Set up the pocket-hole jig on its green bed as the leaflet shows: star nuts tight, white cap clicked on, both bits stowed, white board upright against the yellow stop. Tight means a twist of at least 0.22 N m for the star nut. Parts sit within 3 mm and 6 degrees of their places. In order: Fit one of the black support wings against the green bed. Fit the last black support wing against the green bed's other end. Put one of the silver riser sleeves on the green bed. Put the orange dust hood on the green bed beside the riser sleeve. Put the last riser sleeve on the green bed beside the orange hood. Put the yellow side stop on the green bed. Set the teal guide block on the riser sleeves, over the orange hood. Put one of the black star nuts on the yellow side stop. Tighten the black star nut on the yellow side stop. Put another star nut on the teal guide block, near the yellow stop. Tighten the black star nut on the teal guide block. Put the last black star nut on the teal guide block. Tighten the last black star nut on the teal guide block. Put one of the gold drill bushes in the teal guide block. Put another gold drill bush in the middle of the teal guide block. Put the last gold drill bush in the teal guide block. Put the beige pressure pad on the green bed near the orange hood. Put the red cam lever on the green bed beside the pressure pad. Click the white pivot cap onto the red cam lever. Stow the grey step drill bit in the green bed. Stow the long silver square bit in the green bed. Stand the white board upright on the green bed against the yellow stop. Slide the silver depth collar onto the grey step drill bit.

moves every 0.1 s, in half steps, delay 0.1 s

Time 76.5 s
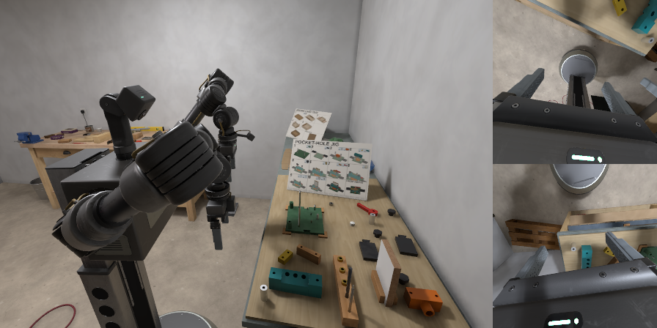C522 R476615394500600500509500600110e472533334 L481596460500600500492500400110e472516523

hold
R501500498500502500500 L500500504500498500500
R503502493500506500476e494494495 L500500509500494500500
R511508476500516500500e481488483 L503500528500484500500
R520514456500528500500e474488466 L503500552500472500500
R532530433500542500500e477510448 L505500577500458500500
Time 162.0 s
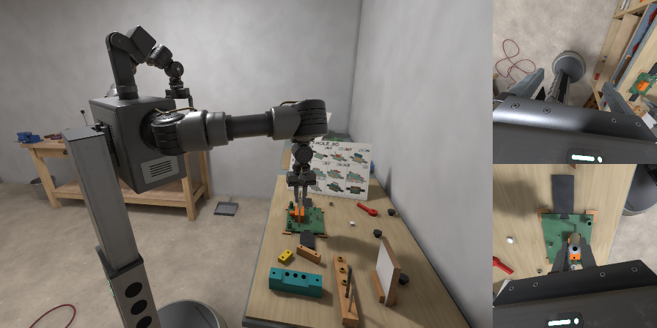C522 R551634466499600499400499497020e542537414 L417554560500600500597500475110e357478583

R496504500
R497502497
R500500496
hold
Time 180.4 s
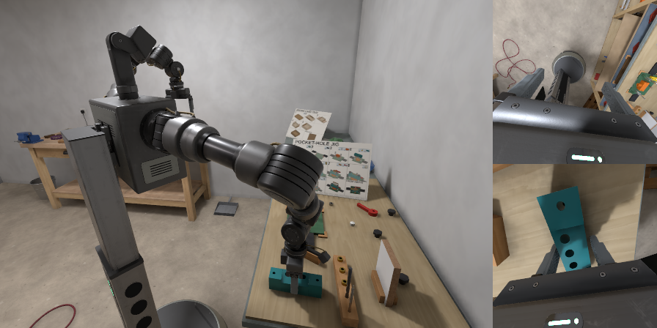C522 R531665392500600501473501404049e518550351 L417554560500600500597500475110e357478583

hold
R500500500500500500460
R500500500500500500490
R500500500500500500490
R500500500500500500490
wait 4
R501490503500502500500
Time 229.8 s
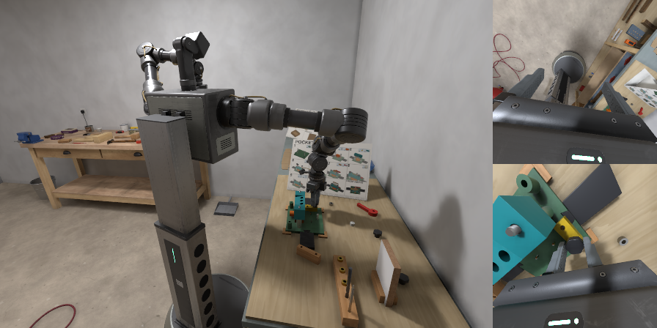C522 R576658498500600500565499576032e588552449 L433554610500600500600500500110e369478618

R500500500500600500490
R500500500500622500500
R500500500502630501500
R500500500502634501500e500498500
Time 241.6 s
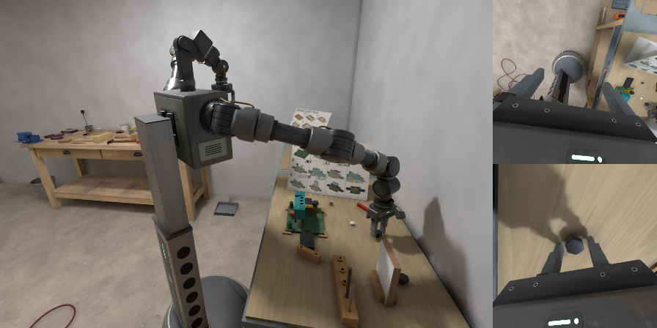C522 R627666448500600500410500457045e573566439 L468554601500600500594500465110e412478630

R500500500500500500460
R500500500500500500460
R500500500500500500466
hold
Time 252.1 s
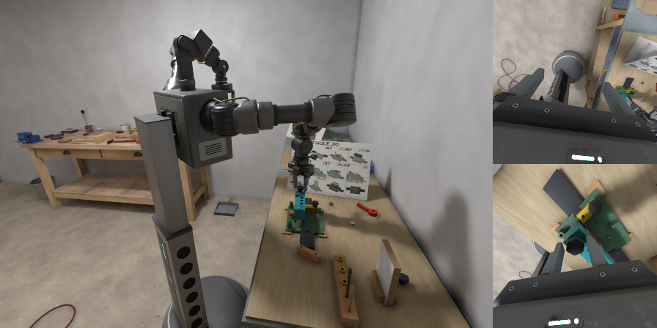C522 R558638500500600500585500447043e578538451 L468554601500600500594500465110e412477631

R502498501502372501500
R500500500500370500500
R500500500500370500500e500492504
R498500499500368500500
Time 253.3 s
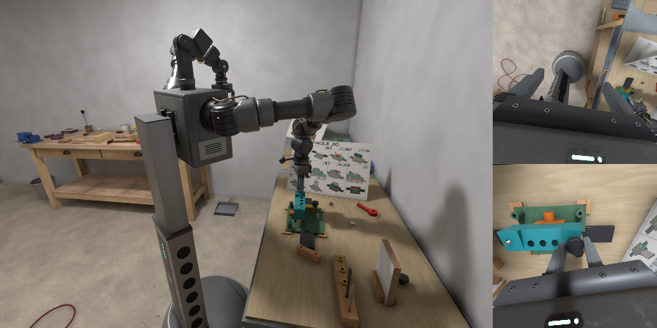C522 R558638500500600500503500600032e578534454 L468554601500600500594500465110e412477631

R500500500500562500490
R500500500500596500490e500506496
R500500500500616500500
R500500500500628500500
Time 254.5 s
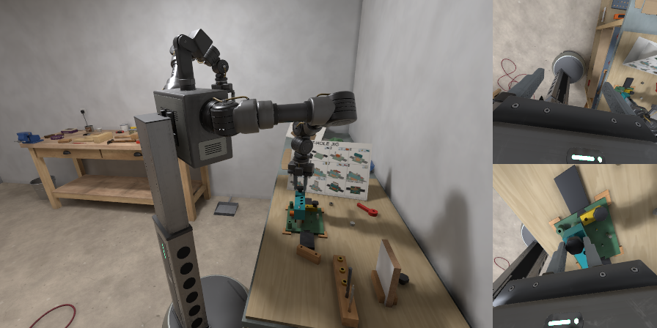C522 R558638500500600500578500437032e578538451 L468554601500600500594500465110e412477631

R502500501500626500500e499508497 Le500502500
R502500501500598500500
R502500501500568500500
R502500501500548500500
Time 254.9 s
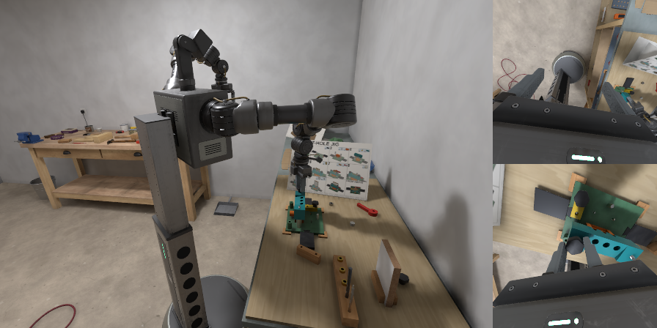C522 R558638500500600500522500402032e578540450 L468554601500600500594500465110e412477631

R502500501500542500500
R502500501500542500500
R502500501500548500500
R502500501500574500500e502502501
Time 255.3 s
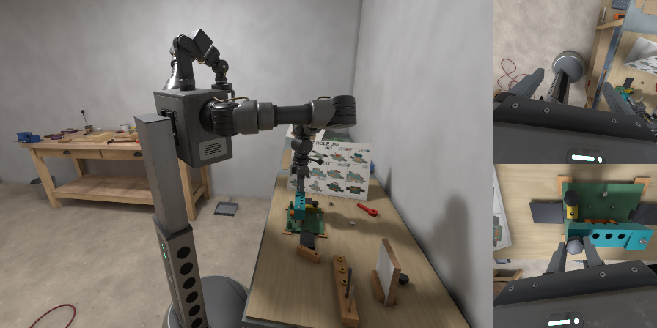C522 R558638500500600500488500401032e578541450 L468554601500600500594500465110e412477631

R502500501500604500500
R502500501500624500500
R502500501500628500500e501506498
R500500500500630500500
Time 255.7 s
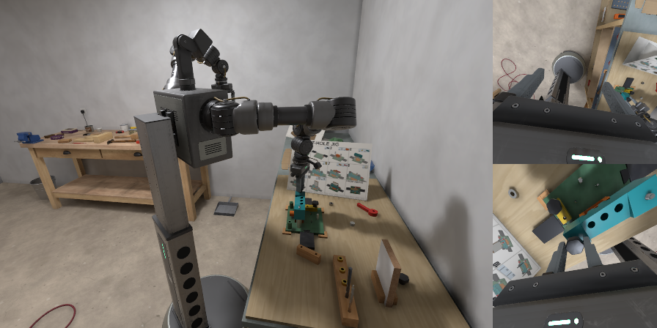C522 R558638500500600500428500430032e578542449 L468554601500600500594500465110e412477631

R500500500500630500500
R500500500500630500500
R500500500499630502500e500502500
R500500500500630500500
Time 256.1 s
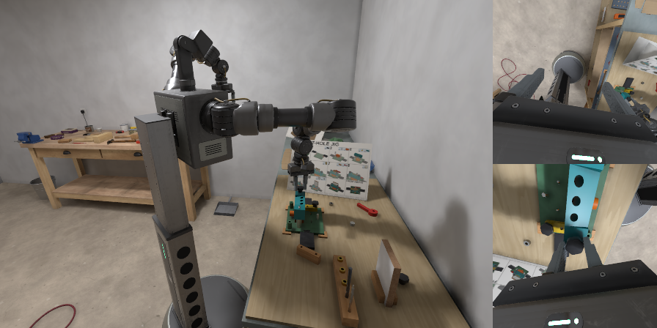C522 R558638500500600500400500508032e578543449 L468554601500600500594500465110e412478631

R500500500500626500500
R500500500502614501500
R500500500502594501500
R500500500502558501500
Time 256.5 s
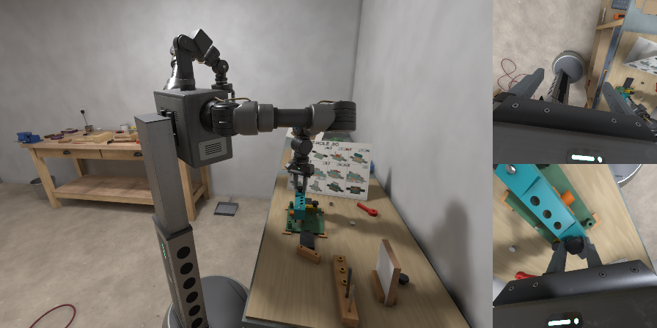C522 R558638500500600500432500573032e578545448 L468554601500600500594500465110e412477631

hold
hold
hold
R500500500500470500511
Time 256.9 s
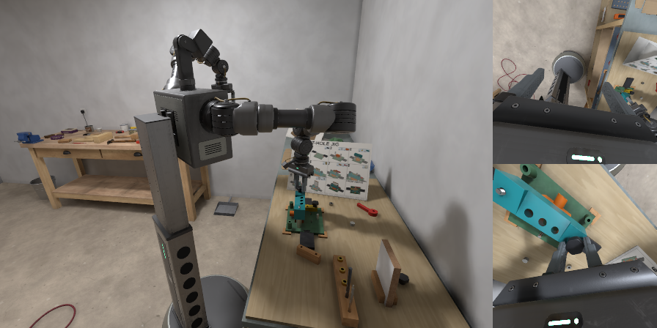C522 R558638500500600500440500580032e578545448 L468554601500600500594500465110e412477631

R500500500500436500500e500492504
R500500500501402503500
R500498500502384501500
R500498500500374500500e500488504
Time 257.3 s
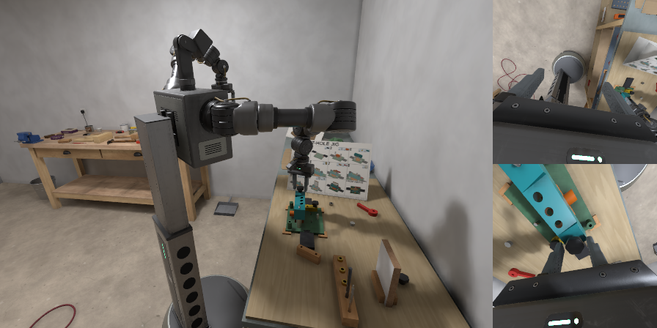C522 R558638500499600500407499538043e578544448 L468554601500600500594500465110e412477631

R500498500500370500500
R500500500500368500500
R500500500500368500500
R500500500501370498500e501488507
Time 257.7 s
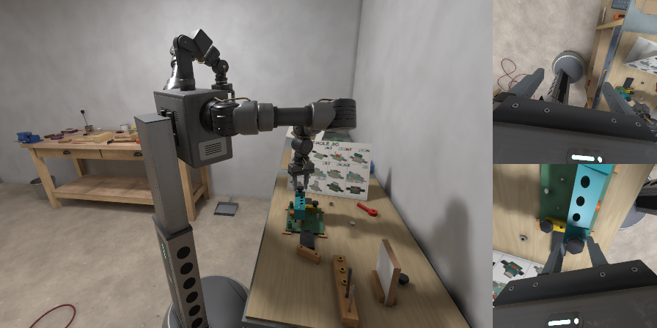C522 R558638500499600500415500447043e578543449 L468554602500600500594500465110e412477631

R500498500501370498500
R500498500500370500500
R500500500500370500500
R500500500500370500500e500490504 Le502500501
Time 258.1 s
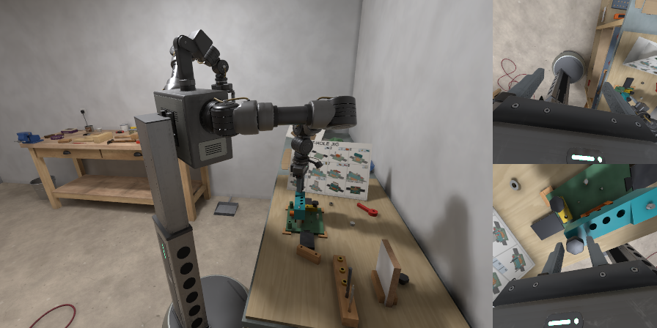C522 R558638500500600500484500401043e578541450 L468554601500600500594500465110e412478631

R500500500500370500500
R500498500500370500500
R500500500500370500500
R500500500502372501500e500492500
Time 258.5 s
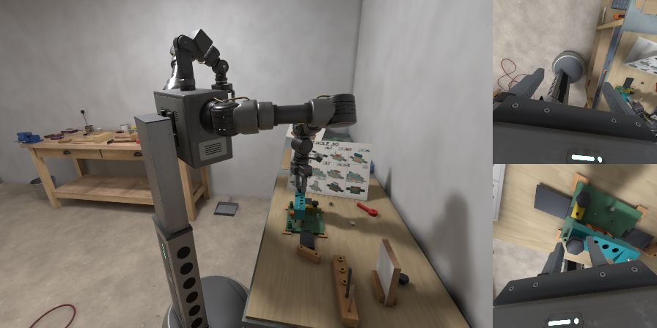C522 R558638500500600500555500416043e578539451 L468554602500600500594500465110e412478631

R500500500502370501500
R500500500500370500500
R500500500501368498500e500490504
R498500499501370498500
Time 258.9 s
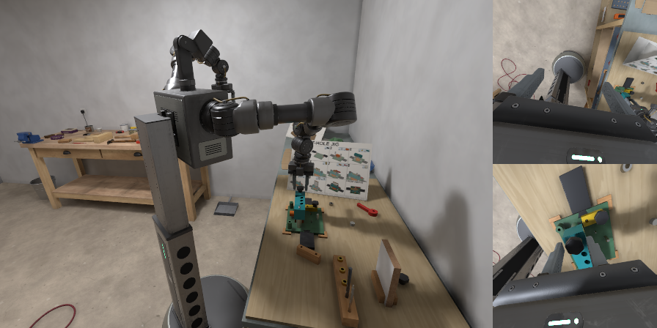C522 R559638500500600500599500486043e578538452 L468554601500600500594500465110e412478631

R498500499500372500500
R498500499500370500500e499490506
R500498500500370500500
R500498500500370500500
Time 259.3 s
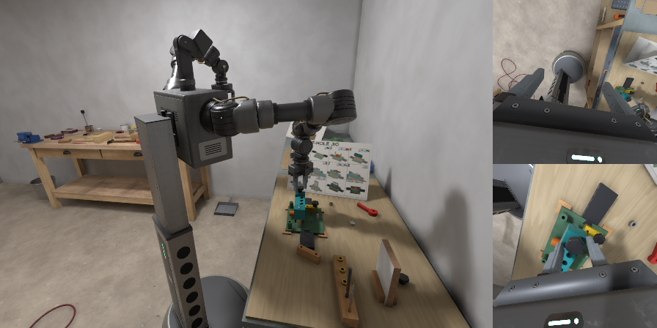C522 R558638500500600500576500565043e578536452 L468554601500600500594500465110e412478631

R500500500500374500500e499488506
R500500500500386500500
R500500500500406500460
R500498500500444500460
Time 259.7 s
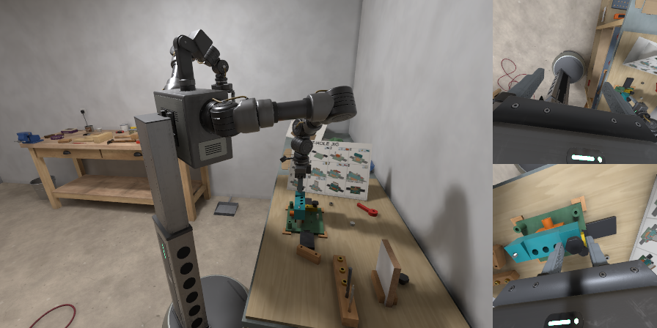C522 R558638500500600500507500600043e578534453 L468554602500600500594500465110e412478631

R500500500500482500460
R500500500500528500461
R500500500500564500500
R500500500499596502500
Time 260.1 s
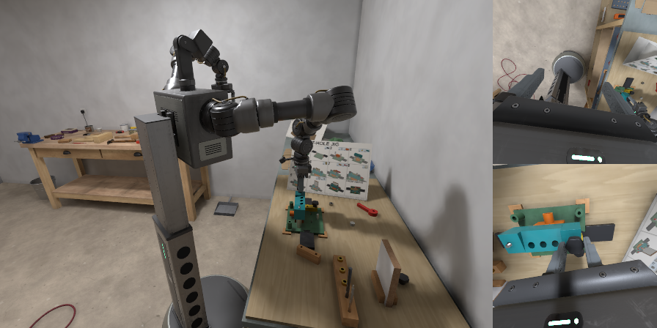C522 R558638500500600500528500596032e578534453 L468554601500600500594500465110e412478631

R500500500500616500500e501508494
R500500500500626500500
R500500500500630500500e500502500
R500500500500630500500
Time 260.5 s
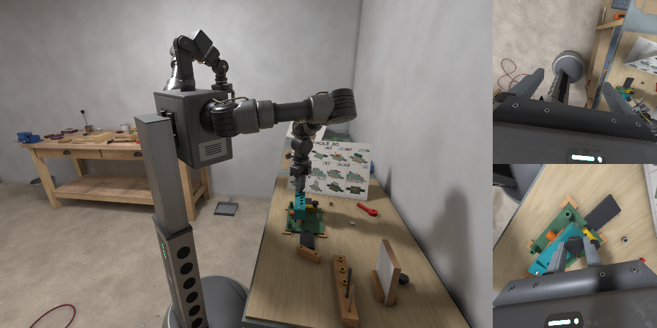C522 R558638500500600500583500555032e578536452 L468554601500600500594500465110e412478631

R499500502500630500500
R499500502500630500500
R499500502500626500500
R500500500500600500500e501506494
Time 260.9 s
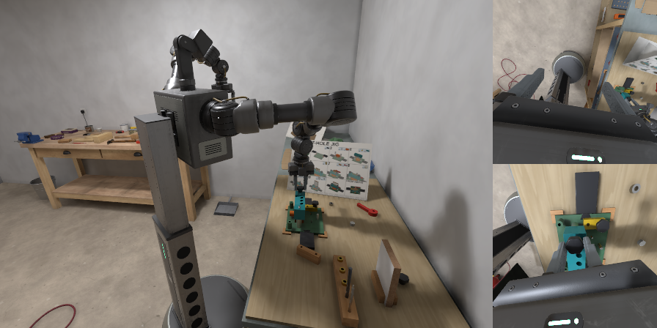C522 R558638500500600500597500475032e578538451 L469554601500600500594500465110e412478631

R502500501500570500500
R502500501500548500500
R502500501500544500500
R502500501500544500500
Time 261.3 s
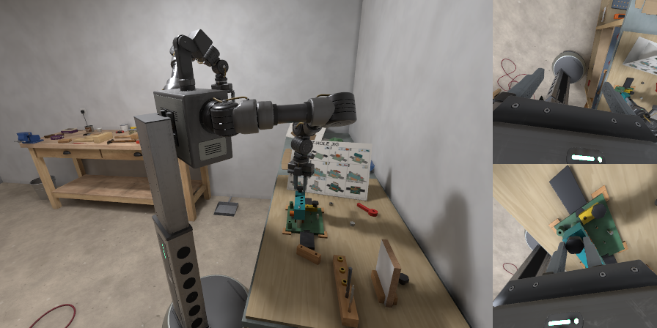C522 R558638500500600500580500439032e578539451 L468554601500600500594500465110e412478631

R502500501500548500500
R502500501500574500500e499500497
R502500501500602500500
R502500501500622500500
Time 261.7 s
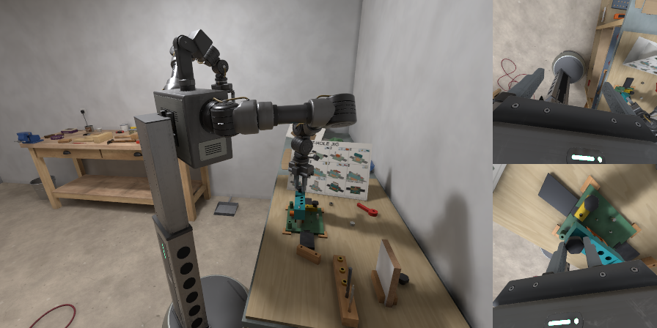C522 R558638500500600500535500406032e578539451 L468554601500600500594500465110e412478631

R502500501500630500500e502508495
R502500501500630500500
R502500501500630500500
R502500501500630500500e501506498
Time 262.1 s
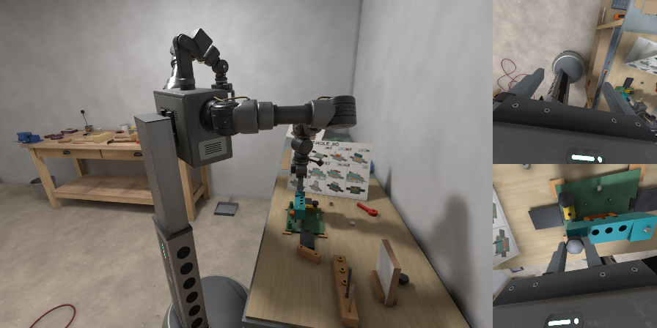C522 R558638500500600500453500412032e578541450 L468554601500600500594500465110e412477631

R502500501500630500500
R502500501500630500500
R500500500500630500500
R500500500500630500500e499506502
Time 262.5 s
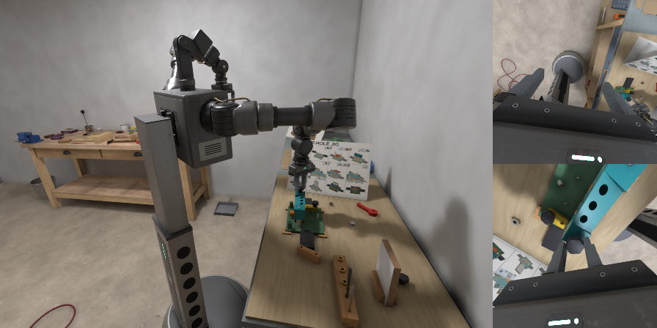C522 R558638500500600500406500466032e578543449 L468554601500600500594500465110e412478631

R500500500500630500500
R500500500500630500500
R500500500500628500500
R500500500500614500500e500504500
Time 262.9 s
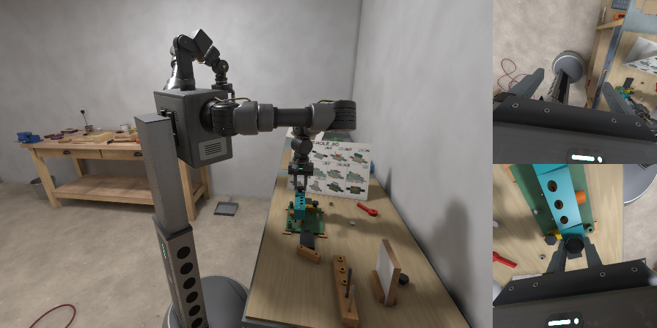C522 R558638500500600500412500548032e578544448 L468554601500600500594500465110e412478631

R500500500500592500500
R500500500500556500500
hold
hold
